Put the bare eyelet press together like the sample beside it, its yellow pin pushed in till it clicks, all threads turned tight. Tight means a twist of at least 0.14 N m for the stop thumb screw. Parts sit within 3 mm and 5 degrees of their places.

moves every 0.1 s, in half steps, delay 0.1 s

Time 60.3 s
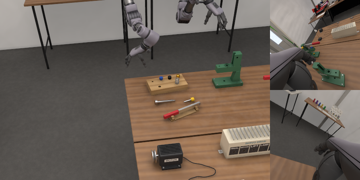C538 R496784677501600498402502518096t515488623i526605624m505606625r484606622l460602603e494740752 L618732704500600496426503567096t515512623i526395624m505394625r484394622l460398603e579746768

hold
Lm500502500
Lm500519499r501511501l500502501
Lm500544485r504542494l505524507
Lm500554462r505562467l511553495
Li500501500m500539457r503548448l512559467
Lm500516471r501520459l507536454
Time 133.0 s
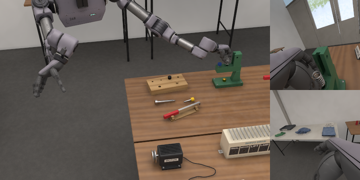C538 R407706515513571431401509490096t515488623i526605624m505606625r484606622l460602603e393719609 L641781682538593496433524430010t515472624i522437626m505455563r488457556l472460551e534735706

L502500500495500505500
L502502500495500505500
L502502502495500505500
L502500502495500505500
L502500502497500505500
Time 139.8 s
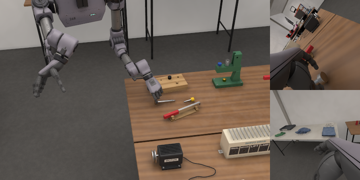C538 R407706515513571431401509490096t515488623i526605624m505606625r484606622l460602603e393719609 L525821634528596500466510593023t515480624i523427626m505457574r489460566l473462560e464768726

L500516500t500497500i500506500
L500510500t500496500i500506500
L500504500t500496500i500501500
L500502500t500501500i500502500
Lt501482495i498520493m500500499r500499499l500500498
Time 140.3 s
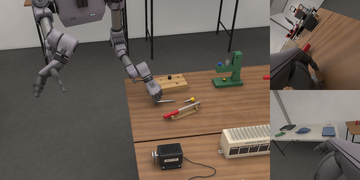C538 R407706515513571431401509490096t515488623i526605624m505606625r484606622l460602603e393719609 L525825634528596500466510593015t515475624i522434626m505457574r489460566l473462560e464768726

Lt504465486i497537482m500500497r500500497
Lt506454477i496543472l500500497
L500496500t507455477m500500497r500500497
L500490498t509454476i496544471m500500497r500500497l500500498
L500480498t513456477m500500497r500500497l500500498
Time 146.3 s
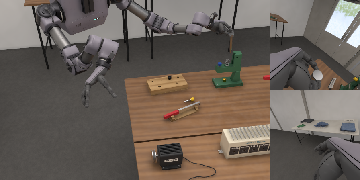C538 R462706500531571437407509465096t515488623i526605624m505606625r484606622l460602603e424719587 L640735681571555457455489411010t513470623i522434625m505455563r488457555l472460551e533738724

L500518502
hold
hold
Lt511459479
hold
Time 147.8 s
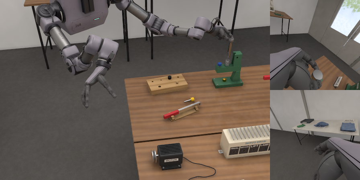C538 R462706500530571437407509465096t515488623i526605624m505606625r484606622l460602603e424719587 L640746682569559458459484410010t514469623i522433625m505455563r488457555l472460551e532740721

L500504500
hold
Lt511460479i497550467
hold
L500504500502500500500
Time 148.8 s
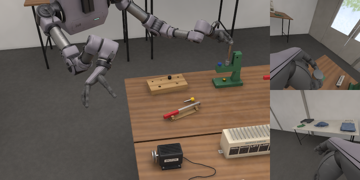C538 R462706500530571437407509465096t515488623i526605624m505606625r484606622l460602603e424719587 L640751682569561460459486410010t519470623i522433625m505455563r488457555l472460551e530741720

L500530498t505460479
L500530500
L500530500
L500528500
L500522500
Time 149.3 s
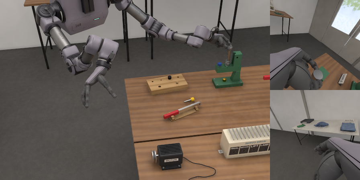C538 R462706500530571437407509465096t515488623i526605624m505606625r484606622l460602603e424719587 L640760682568561460459486410010t516469623i522433625m505455563r488457555l472460551e528744719

L500516500
L500514500
L500512500
L500512500
L500514500
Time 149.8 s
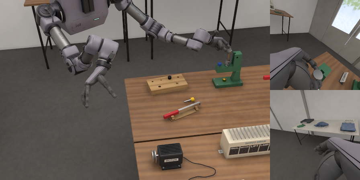C538 R462706500530571437407509465096t515488623i526605624m505606625r484606622l460602603e424719587 L640765681568561460459486410010t515469623i522433625m505455563r488457555l472460551e527745718

L500522500
L500528500
L500534500
L502532500
L502532500
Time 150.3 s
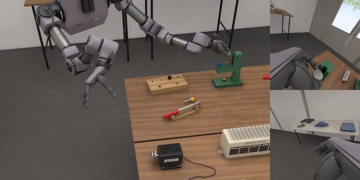C538 R462706500530571437407509465096t515488623i526605624m505606625r484606622l460602603e424719587 L640772682568561460459486410010t515469623i522433625m505455563r488457555l472460551e526746717

L500530500
L500522500
L500514500
L500510500
L500508500
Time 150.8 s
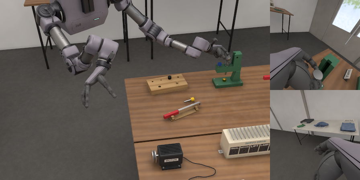C538 R462706500530571437407509465096t515488623i526605624m505606625r484606622l460602603e424719587 L640779682568561460459486410010t515469623i522433625m505455563r488457555l472460551e525747715

hold
hold
hold
L500500500t505478492i498529489
Lt499500500i500501500
Lt500500499i500499500
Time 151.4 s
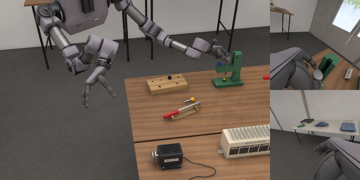C538 R462706500530571437407509465096t515488623i526605624m505606625r484606622l460602603e424719587 L640780681568561460459486410011t515470623i522433625m505455563r488457555l472460551e524747714

L500500500t501499500i500498500
Lt501500500
L500498502t501500500i500499500
L495488505t501504500i501496500m500500501
L489476508t501511500i501491500m500501505r500502505l500501504
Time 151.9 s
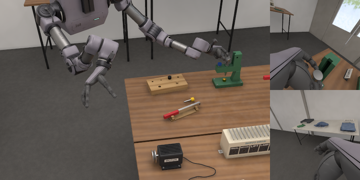C538 R462706500530571437407509465096t515488623i526605624m505606625r484606622l460602603e424719587 L640780682568561460459486410014t515472624i523430626m505455563r488457555l472460551e524747714

L483466510t500510501i501493500m500500506r500501505l501502505
L479458511t499505501i500497500m500500506r500501505l501502506
L478456513t500501500i500501500m500500506r500501505l500501504
L480456513i500502500m500501505r500501505l500500503
L481462511i500503500r500501504
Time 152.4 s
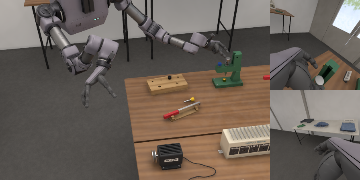C538 R462706500530571437407509465096t515488623i526605624m505606625r484606622l460602603e424719587 L636771684568561460459486410027t515482624i523423626m505456571r489459562l473462558e523747723

L485470506
L492484503m500500501
L498494502
hold
hold
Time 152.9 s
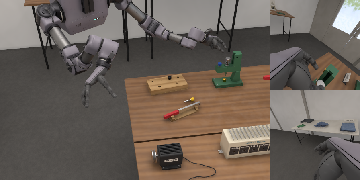C538 R462706500530571437407509465096t515488623i526605624m505606625r484606622l460602603e424719587 L633764686568561460459486410025t515482624i523426626m505457574r489460566l473462559e524746729

hold
Lt500503501i500495501m500500504
Lt500512502i501485502m500495522
Lt500522501i502477501m500476542
Lt500525498i502479498m500445543
Lt500518497i502485496m500445525
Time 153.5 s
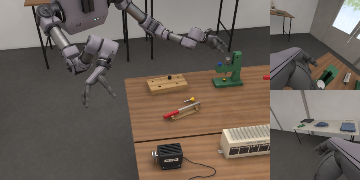C538 R462706500530571437407509465096t515488623i526605624m505606625r484606622l460602603e424719587 L633764686568561460459486410049t515495626i524409628m505451600r489460566l473462559e524746729

Lm500466506
Lm500485499
Lm500494500
Lm500497500
hold
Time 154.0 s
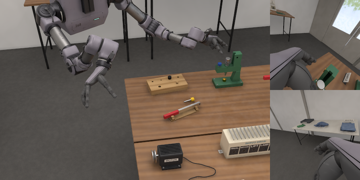C538 R462706500530571437407509465096t515488623i526605624m505606625r484606622l460602603e424719587 L633764686568561460459486410096t515512623i526399626m505394625r489460566l473462559e524746729

hold
L494502487505508503500t500494501i500499499m500501500
L486504472511518505500t500491502i500502500m500505500
L473514453519530505500t500489501i500505499m500508500
L463526441525540506500t500489500i500506499m500510500
L456532432529548506500t500489500i500505498m500510500
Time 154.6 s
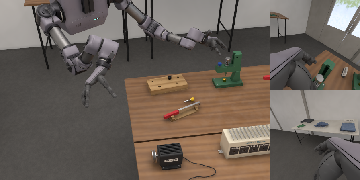C538 R462706500530571437407509465096t515488623i526605624m505606625r484606622l460602603e424719587 L629766680561566457449491415087t515504625i525403627m505399625r489460566l473462559e522748728

L451534428531552504500t500490500i499506499m500510500
L450534430531552502500t500490500i499508500m500511500
L448534431530554500500t500489500i499510500m500511500
L444534431530554498500t500489500i499510500m500511500
L442532434530552498500t500491500i499510500m500510500
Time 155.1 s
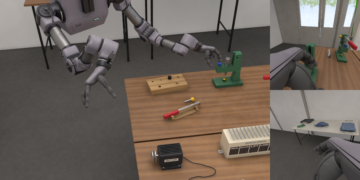C538 R462706500530571437407509465096t515488623i526605624m505606625r484606622l460602603e424719587 L616775662538580454416510447056t515487625i524416625m505416625r489460566l473462559e514754723

L442534436532552495500t500492500i499510500m500510500
L442534436532552495500t500498500i500505500m500505500
L442536436532552495500t500497500i500505500m500505500
L442536436530550496500t500496499
L445536437527548494500t501480495i499510498m500510497r500500498l500500498
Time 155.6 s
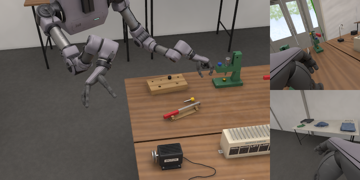C538 R462706500530571437407509465096t515488623i526605624m505606625r484606622l460602603e424719587 L600785645522591465402522496034t515477625i523428625m505429625r489460566l473462559e505760715

L445538439526548496500t499500500i500501500m500501500r500501500l500500501
L445540437526548496500t500505501r500500501l500500501
L442538436525548494500i500497501r500500501
L441538438525548494500
L439540440525548494500
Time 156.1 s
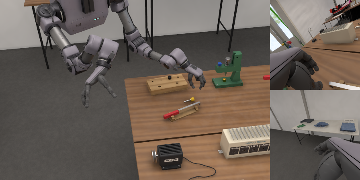C538 R462706500530571437407509465096t515488623i526605624m505606625r484606622l460602603e424719587 L584795628514597481412522543027t515474624i522431625m505432625r489460566l473462560e497762704

L439538442525548492500
L437538442523550493500
L440534450521546493500
L450528459517540493500
L459522469513532494500
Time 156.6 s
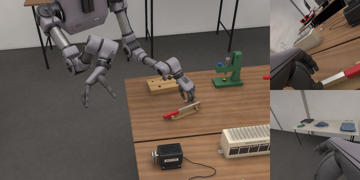C538 R462706500530571437407509465096t515488623i526605624m505606625r484606622l460602603e424719587 L568805614516599496441513580028t515475624i522431625m505431625r489460566l473462560e489762691

L473514480509522495500
L486508488
L495504497502504500500
L500500500
hold
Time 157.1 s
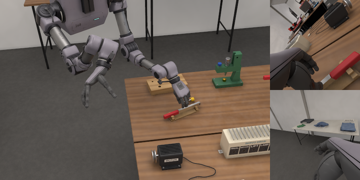C538 R462706500530571437407509465096t515488623i526605624m505606625r484606622l460602603e424719587 L562809609519598501456508589028t515475624i522431625m505431625r489460566l473462560e486761687

L500500500
L500508500
L500516502
L500524502
L500528500t500499500i500502500m500502500
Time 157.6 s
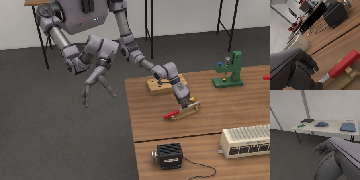C538 R462706500530571437407509465096t515488623i526605624m505606625r484606622l460602603e424719587 L562811609519598501456508590028t515475624i522431625m505431625r489460566l473462560e486761687

L502530500t500495500i500505500m500505500
L500530500498498502500i500505500
L500526502t500496500i499505500m500505500
L500520502500500500500t500497500i499505500m500505500
L500514500t500497500i499505500m500505500
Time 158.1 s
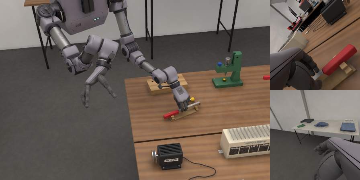C538 R462706500530571437407509465096t515488623i526605624m505606625r484606622l460602603e424719587 L562819609518598501455508589017t515470624i522438626m505437625r489460566l473462560e487761687

L500508500t500497500i499506500m500505500
L500504500t500496500i499506500m500505500
Lt500496500i500501499m500500499
Lt500496499i500504499m500503499
Lt501486495i499509497m500508497r500500498l500500498
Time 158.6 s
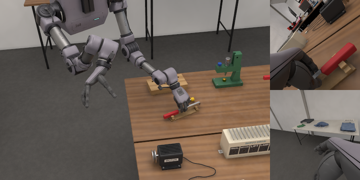C538 R462706500530571437407509465096t515488623i526605624m505606625r484606622l460602603e424719587 L562820609519598501456508589009t515466625i521442626m505441625r489460566l473462560e487761687

Lt502477490i499515494m500513494r500500497
L500494500t503474489i499516493m500514493r500500497l500500497
L500486500t503474489i499516493m500514493r500500497
L500470500r500500497l500500498
L500454500r500500497l500500498
L501426504494504501500m500513494r500500497l500500498
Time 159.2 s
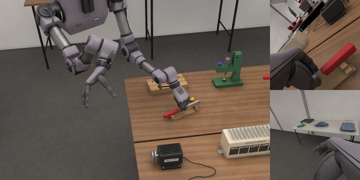C538 R462706500530571437407509465096t515488623i526605624m505606625r484606622l460602603e424719587 L562817609519598501456508589006t515465624i521444625m505444625r489460561l473462556e487761687

L499404508488510502500
L494390515484518502500r500499497l500499498
L488390518482524503500
L487398520484526502500
L487412522490524501500t504473488r500498499l500499498
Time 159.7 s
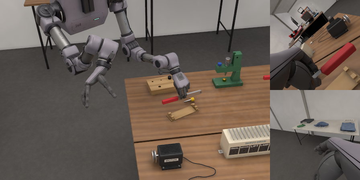C538 R462706500530571437407509465096t515488623i526605624m505606625r484606622l460602603e424719587 L560793612517598488466517592006t515465624i521444625m505444625r488459557l473461553e488763695

L490434518494516501500
L494454513496512501500
L497478507
hold
hold
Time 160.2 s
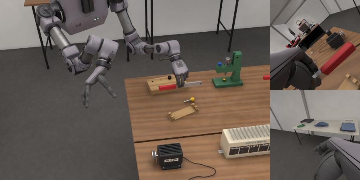C538 R462706500530571437407509465096t515488623i526605624m505606625r484606622l460602603e424719587 L558778615515597481479522595006t515465624i521444625m505444625r488457556l472460551e494763702

hold
B500501500
B498507500
B495519500
B491533501
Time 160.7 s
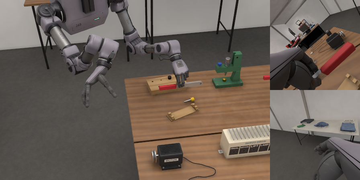C538 R463705501530571437407509465096t515488623i526605624m505606625r484606622l460602603e425719588 L559778616514597480479522595006t515465624i521444625m505444625r488457556l472460551e495763703

B488544501
B486552501
B484558501
B484561502
B484560502
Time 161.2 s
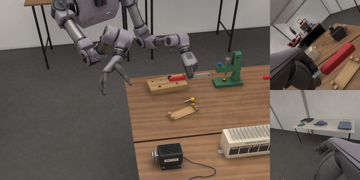C538 R480706522531571437407509465096t515488623i526605624m505606625r484606622l460602603e440719607 L576778638515597481479522595006t515465624i521444625m505444625r488457556l472460551e510763722

B485555502
B487547501
B490537501
B494524500
B497511500
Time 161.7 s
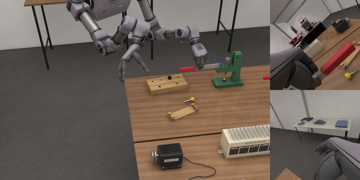C538 R498706544531571437407509464096t515488623i526605624m505606625r484606622l460602603e458719629 L593778660515597481478522595006t515465624i521444625m505444625r488457556l472460551e528763745

hold
hold
hold
hold
hold
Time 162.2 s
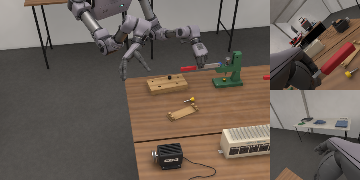C538 R498706544531571437407509464096t515488623i526605624m505606625r484606622l460602603e460719631 L593778661515597481478522595006t515465624i521444625m505444625r488457556l472460551e529763747

hold
L507488509502502500500
L517476522506504499500
L532456538510508497500
L541446549512510496500
L553454557515512494500
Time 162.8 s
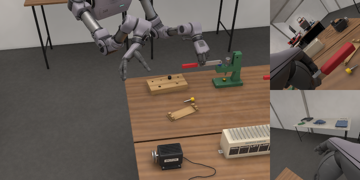C538 R499706544531571437407509464096t515488623i526605624m505606625r484606622l460602603e460719631 L597774665515598484481519596006t515465624i521444625m505444625r488457556l472460551e535761750

L557474561517512493500
L553502547514508496500
L544520526
L528524510
L517516504500500500500
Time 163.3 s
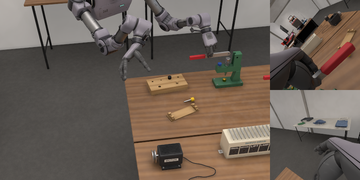C538 R499706544531571437407509464096t515488623i526605624m505606625r484606622l460602603e460719631 L610770678518598494489508599006t515465624i521444625m505444625r488457556l472460551e550754760

hold
L502502498
hold
hold
L504500499502502500500
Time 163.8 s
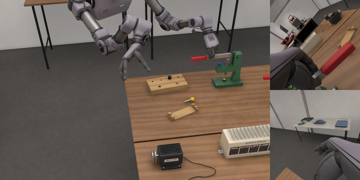C538 R499706544531571437407509464096t515488623i526605624m505606625r484606622l460602603e460719631 L612772678518598494490508599006t515465624i521444625m505444625r488457556l472460551e551753761

L508504499502504502500
L510504497500504502500
L508504499500504500500
L504502499
hold
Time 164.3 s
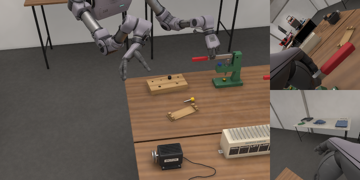C538 R499706544531571437407509464096t515488623i526605624m505606625r484606622l460602603e460719631 L614773678517598494492507599006t515465624i521444625m505444625r488457556l472460551e552753759

hold
hold
hold
L502500500
L504500499
L506500499
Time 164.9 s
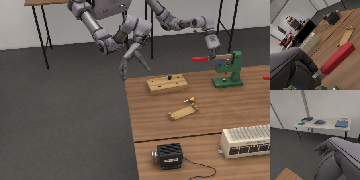C538 R499706544531571437407509464096t515488623i526605624m505606625r484606622l460602603e460719631 L614774678517598494493507599006t515465624i521444625m505444625r488457556l472460551e552753759

L506498501
L506498501
L506500501
L506500501
L506500501
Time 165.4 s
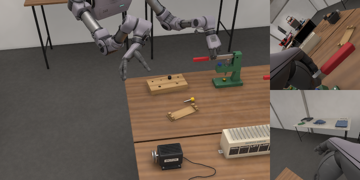C538 R499706544531571437407509464096t515488623i526605624m505606625r484606622l460602603e460719631 L616774678517598494493507599006t515465624i521444625m505444625r488457556l472460551e553752759

L508498501
L508498501
L508498501
L508500501
L510500501
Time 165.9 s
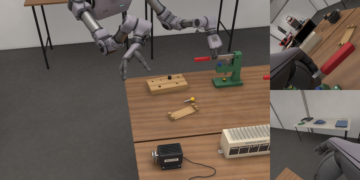C538 R499706544531571437407509464096t515488623i526605624m505606625r484606622l460602603e460719631 L618774678518598494493507599006t515465624i521444625m505444625r488457556l472460551e554751759

L510498501
L508498501
L508500501
L508500501i499515494m500513492l500499500
L508498501
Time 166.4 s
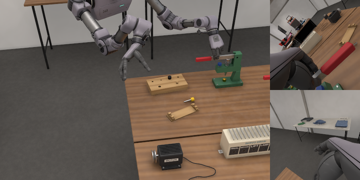C538 R499706544531571437407509464096t515488623i526605624m505606625r484606622l460602603e460719631 L620774679517598494493507599006t515465624i521444625m505444625r488457556l472460551e555750758

L508498501
L508498501
L508498501
L508498501
L506498501
